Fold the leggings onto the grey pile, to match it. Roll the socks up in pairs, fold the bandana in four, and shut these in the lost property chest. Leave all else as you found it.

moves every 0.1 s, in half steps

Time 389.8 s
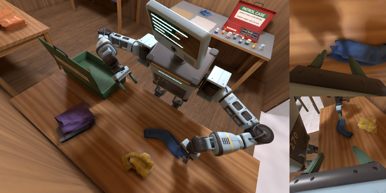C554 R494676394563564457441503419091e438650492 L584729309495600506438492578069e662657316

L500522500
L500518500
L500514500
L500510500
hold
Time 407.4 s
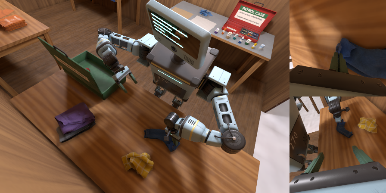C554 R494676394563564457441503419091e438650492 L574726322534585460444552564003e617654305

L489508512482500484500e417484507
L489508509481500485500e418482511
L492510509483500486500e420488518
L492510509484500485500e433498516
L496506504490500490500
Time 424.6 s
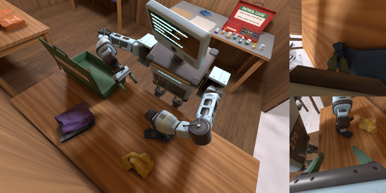C554 R494676394563564457441503419091e438650492 L562730334561571464439571536008e581651314

hold
L503494500504500507506
L506490497509500514520
L504490496511500518500
L500494500512500519508
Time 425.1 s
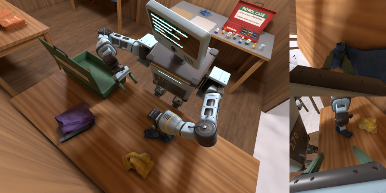C554 R494676394563564457441503419091e438650492 L563728334554578468433563540028e587648311

L496498504512500519500
L490500507511500518503
L486502509511500518500
L483504509512500519504
L482504511512500519500
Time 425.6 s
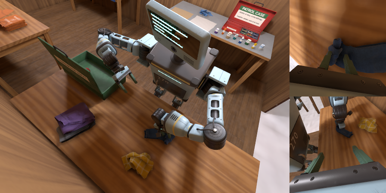C554 R494676394563564457441503419091e438650492 L560728335539589476424546545038e596647308

L482502511511500518500
L485502510511500518500e525498493
L488504507512500517500e529496492
L489504506512500517500
L489504506511500518503
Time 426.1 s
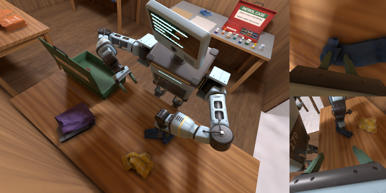C554 R494676394563564457441503419091e438650492 L556729338524596486418528549038e603648306

L488504507509500517500
L489504509510500515500
L490506507512500517500
L493506504509500517500
L496504502506500511500
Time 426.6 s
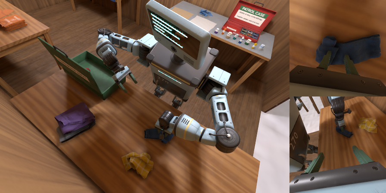C554 R494676394563564457441503419091e438650492 L553730339509599494415510551041e611650305

hold
hold
hold
L499488501501502501500
L499478501504502504500
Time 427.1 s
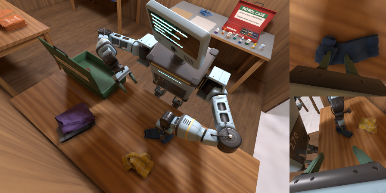C554 R494676394563564457441503419091e438650492 L553729340506600496415508552041e612650305

L499478501504504507500
L500486500504504507508
L510492495507506510500
L522496485512508514515
L537498478512510517500
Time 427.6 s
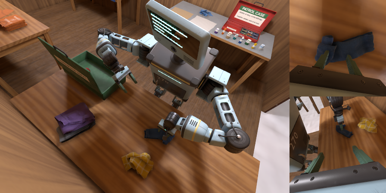C554 R494676394563564457441503419091e438650492 L555726338498600502417497556057e623650305

L544498473512510517507
L540498475512510517500
L531500482510510515500e574500517
L517504491506506508500e540498510
L503508497503502503500
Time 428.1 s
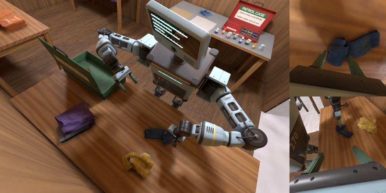C554 R494676394563564457441503419091e438651492 L564726333485598512424481562064e644651308

L500516500
L500522500
L500528500
L500528500
L500518500
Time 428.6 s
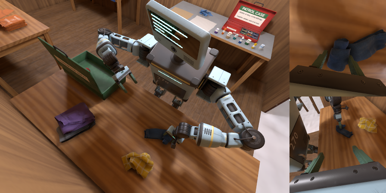C554 R494676394563564457441503419091e438651492 L564732333485598512424480562064e643654308

hold
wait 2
L500500500
L500502500
L500504500
L499504501
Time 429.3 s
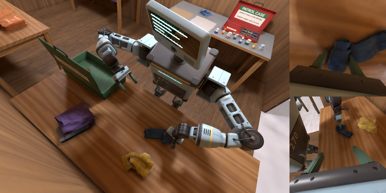C554 R494676394563564457441503419091e438650492 L564733333485598512424481562064e643654308

L499504501
L500504500
L500504500
L500504500
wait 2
L499504501501500501494
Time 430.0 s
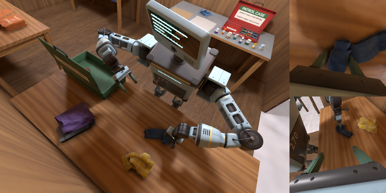C554 R494676394563564457441503419091e438650492 L564733333485598512424481562063e642655308

L496504504503500503500
L495502506504500504496
L495502506506500505500
L493502504504500504494
L492502506506500505500
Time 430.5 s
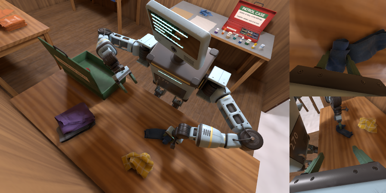C554 R494676394563564457441503419091e438651491 L563733334482597515424477561048e643655308

L493502504504500507495
L494502503504500507500
L496502504506500505494
L495502506507500507500
L493500504506500508495
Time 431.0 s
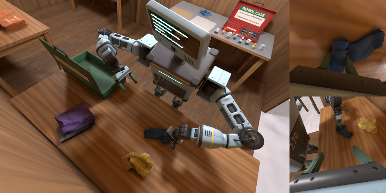C554 R494676394563564457441503419091e438650492 L561733335477595519426470560033e645656309

L492502506507500510500
L493500504507500510494
L496502504509500511500
L496500504510500512495
L495500506512500514500
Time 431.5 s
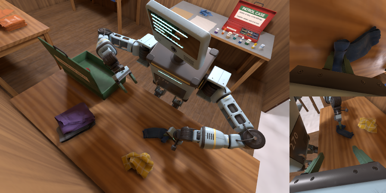C554 R494676394563564457441503419091e438650492 L560733336468591526429459557023e649658310

L493500504515500516495
L493502504516500521500
L496500502512500517491
L499502501506500508490
L499500499503500503494
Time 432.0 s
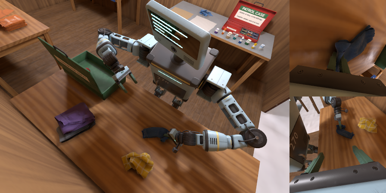C554 R494676394563564457441503419091e438651492 L559733337457584534435445552009e655660313

L500500500500500500495
L499502501500500500495
L499502501500500500495
L499504501500500500495
hold
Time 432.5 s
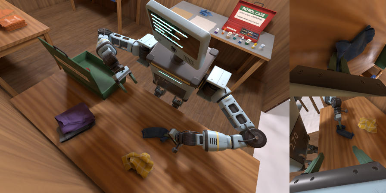C554 R494676394563564457441503419091e438650492 L559733337457584534435445552009e654661313

hold
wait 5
L499500501497496489500
L497496503492492479500
L496494502491490475500
L497492500491490475500
